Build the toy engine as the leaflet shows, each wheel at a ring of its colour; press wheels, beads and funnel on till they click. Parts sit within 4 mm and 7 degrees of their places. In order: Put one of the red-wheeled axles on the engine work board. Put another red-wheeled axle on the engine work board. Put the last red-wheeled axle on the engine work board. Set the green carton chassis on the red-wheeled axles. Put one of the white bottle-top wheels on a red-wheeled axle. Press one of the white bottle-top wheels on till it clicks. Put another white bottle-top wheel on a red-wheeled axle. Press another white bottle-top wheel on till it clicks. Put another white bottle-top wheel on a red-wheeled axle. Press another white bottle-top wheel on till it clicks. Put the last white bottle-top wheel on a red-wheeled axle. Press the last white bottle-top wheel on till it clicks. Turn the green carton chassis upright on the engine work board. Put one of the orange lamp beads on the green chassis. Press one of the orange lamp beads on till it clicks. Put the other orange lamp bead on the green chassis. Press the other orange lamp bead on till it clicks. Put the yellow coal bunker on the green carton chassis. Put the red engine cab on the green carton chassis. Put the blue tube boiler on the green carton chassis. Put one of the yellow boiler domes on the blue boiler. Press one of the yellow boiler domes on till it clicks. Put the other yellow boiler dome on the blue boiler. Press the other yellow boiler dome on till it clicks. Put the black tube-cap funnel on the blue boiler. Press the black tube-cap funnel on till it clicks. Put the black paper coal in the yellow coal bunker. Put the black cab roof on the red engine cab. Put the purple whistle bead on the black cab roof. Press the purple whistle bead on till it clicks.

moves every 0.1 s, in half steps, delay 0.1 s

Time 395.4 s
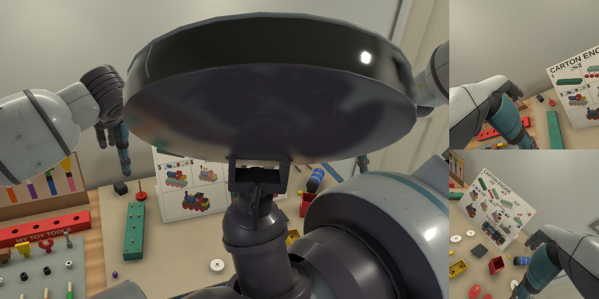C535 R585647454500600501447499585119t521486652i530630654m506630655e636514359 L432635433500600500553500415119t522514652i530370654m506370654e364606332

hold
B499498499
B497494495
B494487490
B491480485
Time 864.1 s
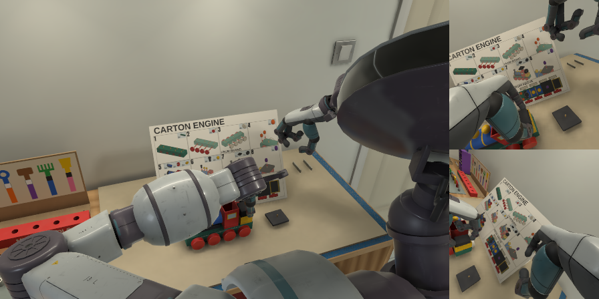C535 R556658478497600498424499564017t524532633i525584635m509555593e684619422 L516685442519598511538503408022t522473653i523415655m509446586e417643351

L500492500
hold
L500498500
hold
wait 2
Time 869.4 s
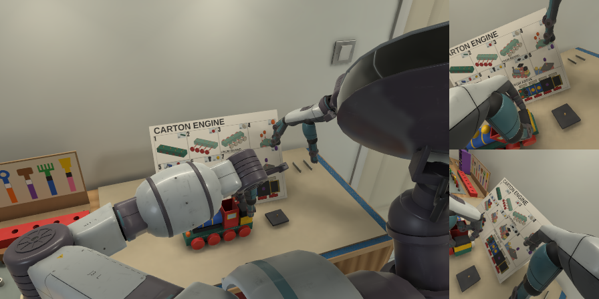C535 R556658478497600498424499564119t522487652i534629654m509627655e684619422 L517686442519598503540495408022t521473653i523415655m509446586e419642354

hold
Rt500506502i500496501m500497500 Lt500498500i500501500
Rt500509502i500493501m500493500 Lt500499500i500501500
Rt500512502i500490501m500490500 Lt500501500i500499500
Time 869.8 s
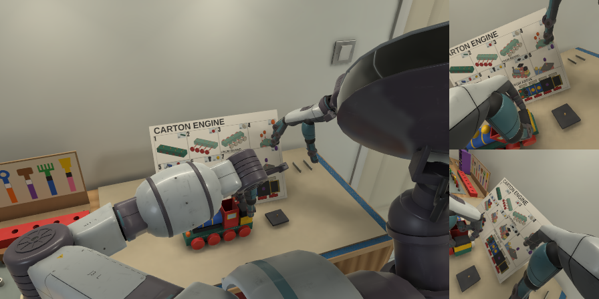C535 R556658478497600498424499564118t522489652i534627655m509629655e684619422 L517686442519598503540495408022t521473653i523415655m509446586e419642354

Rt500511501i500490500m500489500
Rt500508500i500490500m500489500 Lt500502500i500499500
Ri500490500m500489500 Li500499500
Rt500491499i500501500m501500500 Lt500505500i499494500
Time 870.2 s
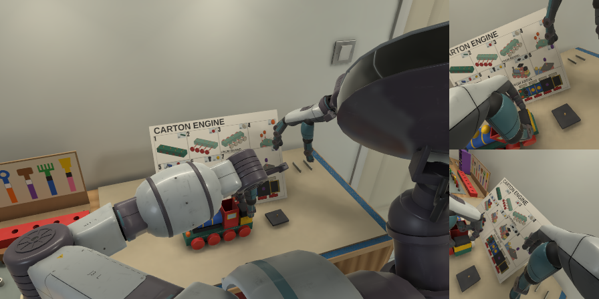C535 R556658478497600498424499564089t522504655i533612655m509613655e684619422 L517686442519598503540495408025t521475653i522414655m509446586e419642354

Rt499494499i500500499m500499500 Lt500507500i499490500m500500503
Rt500497499m500498500 Lt500509500i499489500m500500505
Rt500506499i500497500m500495500 Lt500506500m499500505
Rt500508499i500495500m500495500 Lt501502500i500496500
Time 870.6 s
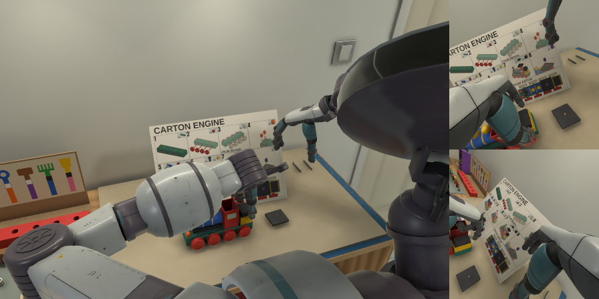C535 R556658478497600498424499564092t522499654i533612654m509611655e684619422 L517686442519598503540495408039t521483653i521402655m509446591e419642354

Rt500509499i500494500m500496500 Lm500500502
Rt499500500i500499500m500499500 Lt500499500
Rt500504500i500497500m500495499 Lm500500501
Rt500501500i500499500m500499500
Rt500504500
Rt500501500i500499500m500501500
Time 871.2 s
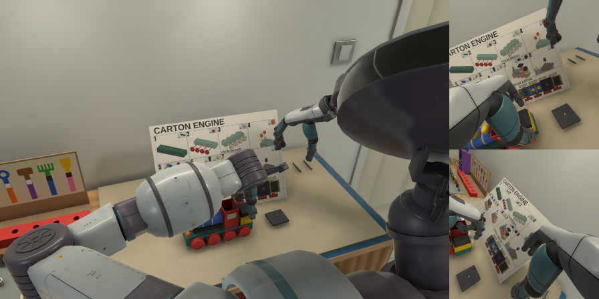C535 R556658478497600498424499564078t521507653i533606654m509606655e684619422 L517686442519598503540495408039t521483653i521401655m508446593e419642354

Rt500506500i500497500m500497499
R498500497500498500500t500502500i501500500m500501500 L500496500
R497500490500494500500i500501500m500501500 L500490500
R491500480500486500500 L497478499498504501500
R487502468502480499500 L493468499499510503500e490472499
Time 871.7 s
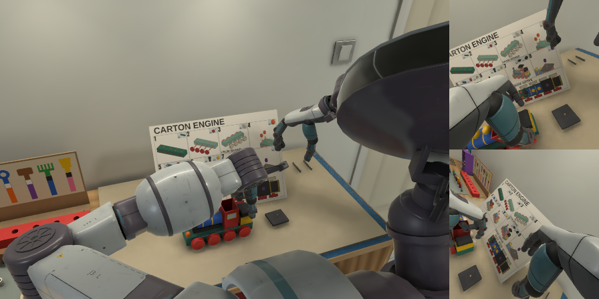C535 R556658477497600498422499562076t521510653i534606654m509606654e684619422 L517684442519598503539495408039t521483653i521401655m508446593e419641354

R482504460502472499500 L483456498500514504500
R480508452500466500500 L470448496500520504500
R477514451500464500500 L456448495499526507500
R478522453500462500500 L439450493499530507500
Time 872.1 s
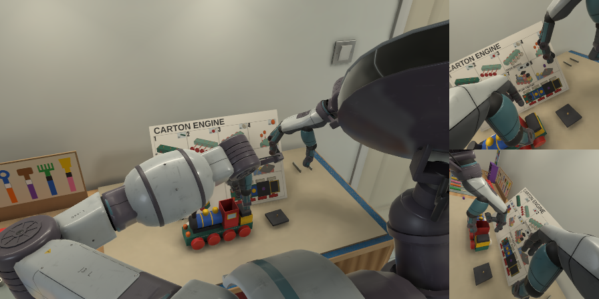C535 R552659468498600498410499544076t521510653i533606654m509606654e683620422 L512675442516599500528496404039t521483653i521401655m508446593e416635353

R480534456500460500500 L424456492499532507500e456452438
R482542460500460500500 L414460491500534509500e455452429
R483548461500462500500 L411464489499534510500e460458429
R484550463500462500500e483518507 L412466490498532508500e465466430
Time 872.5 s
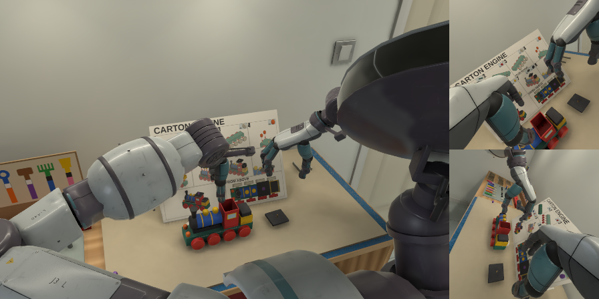C535 R547666459499600499401499516076t521510653i533606654m509606654e681624423 L496666440508600497504497400039t521483653i521401655m508446593e407625340

R487554468500462500500 L420470493499530507500e473472440
R488552475500462500500 L434474494501526506500
R490558478499462498500 L450484494498518505500
R495558487502462499500 L466486496499512503500
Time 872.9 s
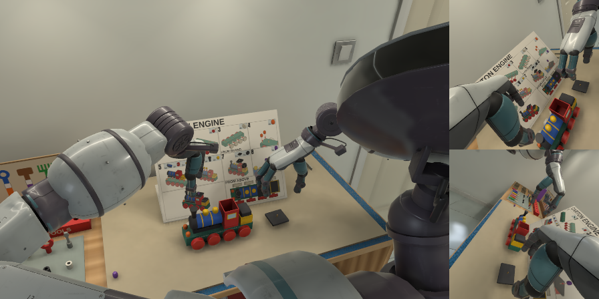C535 R545678452499600499401499488076t521510653i533606654m509606654e677629425 L480660438502600496484496401039t521483653i521401655m508446593e401619328

R498560492502466499500 L479492500499508503500
R498556497500472500500
R499544498500478500500e481514506 L500498500
R500534500499484498500
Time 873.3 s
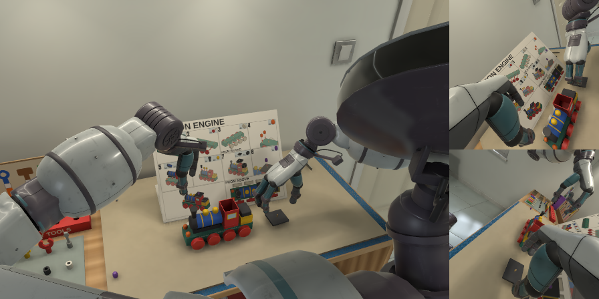C535 R544690451500600500406500465076t521510653i533606654m509606654e672635426 L476658438500600495480496402039t521483653i521401655m508446593e400618325

R501520502
R500512500500498500500
hold
hold
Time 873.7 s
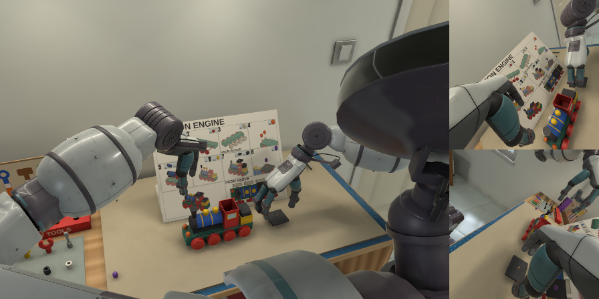C535 R544694451500600500408500460076t521510653i533606654m509606654e671637426 L476658438500600495480495402039t521483653i521401655m508446593e400618325

hold
R499506498
R498514497500502500500
R498522497
R498528497500502500500
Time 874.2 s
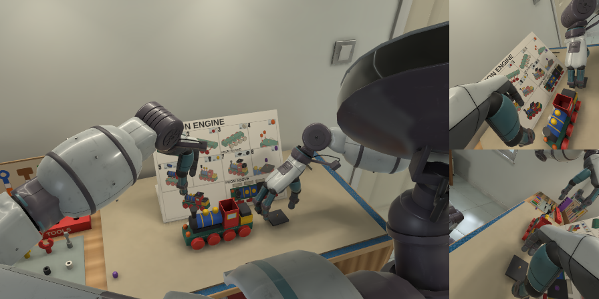C535 R544695450500600500408500461076t521510653i533606654m509606654e671638426 L476658438500600495480495402039t521483653i521401655m508446593e400618325

R499528498
R500524500
R500516500
R500510500
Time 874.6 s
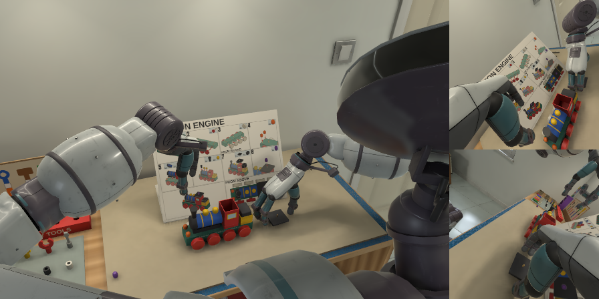C535 R544701450500600500408500461076t521510653i533606654m509606654e670640425 L476658438500600495480495402039t521483653i521401655m508446593e400618325

hold
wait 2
Rt500503500i500496500m500497500
Rt500505500i500495500m500495500
Ri500495500
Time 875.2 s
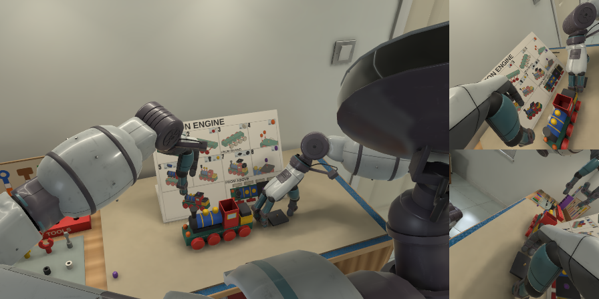C535 R544702450500600500408500461073t521511653i533604654m509605654e670641425 L476658438500600495480496402039t521483653i521401655m508446593e400618325

Rt500504500i500495500m500495500
Rt500504500i500495500m500495500
Rt500504500i500495500m500495500
Rt500504500i500495500m500495500
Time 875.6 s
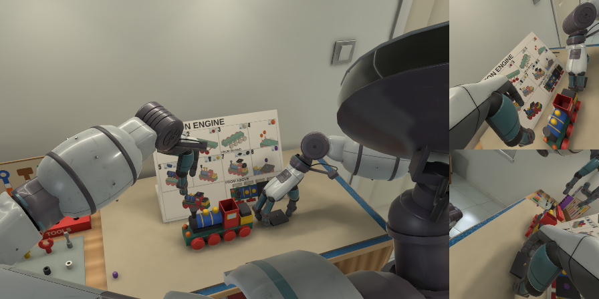C535 R544702450500600500408500461062t522516653i533598654m509599654e670641425 L476658438500600495480495402039t521483653i521401655m508446593e400618325

Rt500504500i500495500m500495500
Rt500504500i500495500m500495500
Rt500499500i500501500m500495500
Rt500503500i500499500m500499500
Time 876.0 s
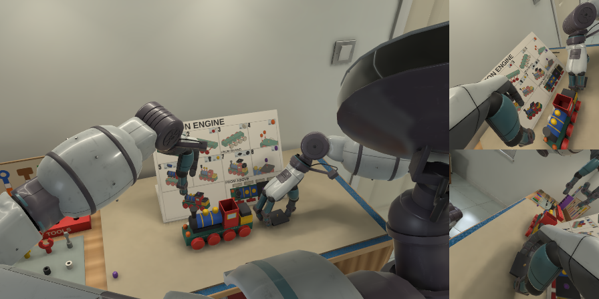C535 R544702450500600500408500461055t522518653i533594655m509594654e670641425 L476658438500600495480495402039t521483653i521401655m508446593e400618325

Rt500507499i500498499m500499499
R500498500500502500500t500509499 L499500503497500499500
R500490500t500509499i500496500m500497499 L497500506493500499500
R500480500500506500500t500507499 L495500512487502501500
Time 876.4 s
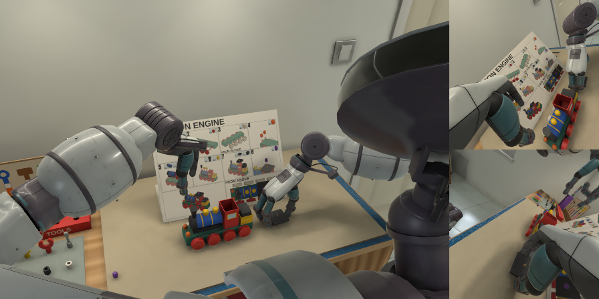C535 R544702450500600500407500462054t521520653i534594654m509594654e671640425 L476658438501600494480494402039t521483653i521401655m508446593e400617326

R500468500500512500500m500496500 L493502520479502500500
R500458500501520502500e517476497 L491502528472504500500
R500448500501528502500e525468495 L489500534466504501500
R503442501500534500500 L488500536463504503500
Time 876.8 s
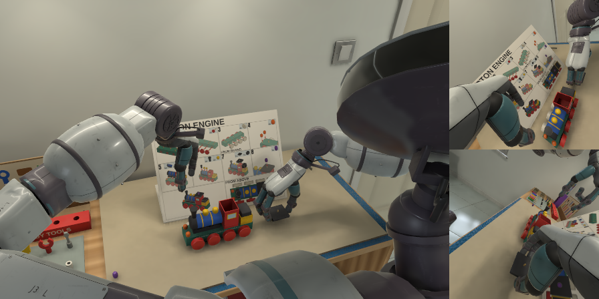C535 R543696450500600500405500470054t521520653i534593655m509594655e673638425 L474659441501598481478481404039t521483653i521401655m508446593e402617334

R502442499500536500500 L488502536462504501500
R500442500500538500500 L487500535464504502500
R500442500500538500500 L489502529469504502500
R499442498500540500500 L492500523476504502500
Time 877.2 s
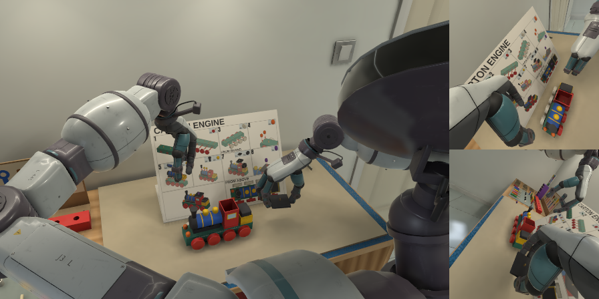C535 R544683450500600500400500496053t521520653i534593655m509594655e678631424 L472659447499589455475456414039t521483653i521401655m508446593e410614351

R495446496500540500500 L494500515485502502500e521490534
R487456494500538500500 L498500508491502500500e513492518
R477464492501538502500
R465478487500538500500
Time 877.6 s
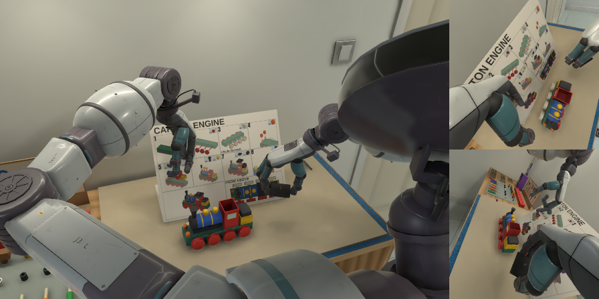C535 R543672450500600500403500525053t521520653i534593655m509594655e679627424 L470658450498582443474445421039t521483653i521401655m508446593e416612359

R454488484500540500500t501507500m500496499
R447496484500540500500
R444500483502538499500e432512534
R443502481502538499500e426512535
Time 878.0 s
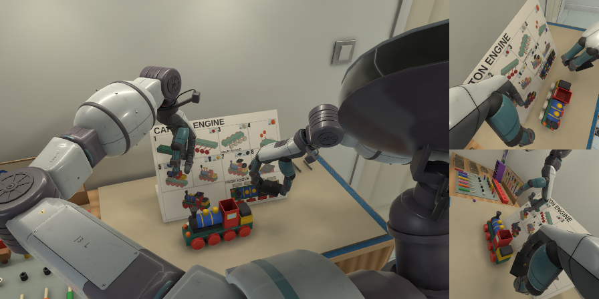C535 R534669447499600500414499552054t521519653i534593655m509594655e671628429 L470658450498582443474444421039t521483653i521401655m508446593e416612359

R443502480502540499500e416514534
R443502480502540499500e412516531
R443502480502538499500
R443504481500538500500
